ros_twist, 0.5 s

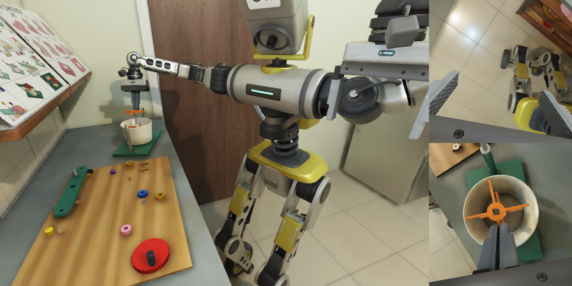R 250 -585 170, 26 27 -93, 73 -69 0, 2. L 195 281 309, 0 0 -100, 0 -100 0, 110. Base. Camera 613 359 441, -59 -67 -44, -74 67 -3

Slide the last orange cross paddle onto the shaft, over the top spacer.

right_twist: {linear: {x: 0.000, y: 0.000, z: -0.023}, angular: {x: 0.00, y: 0.00, z: 0.00}}
right_gripper: {position: 0.000}
left_twist: {linear: {x: 0.000, y: 0.000, z: 0.000}, angular: {x: 0.00, y: 0.00, z: 0.00}}
left_gripper: {position: 0.110}
cmd_vel: {linear: {x: 0.000, y: 0.000}, angular: {z: 0.000}}
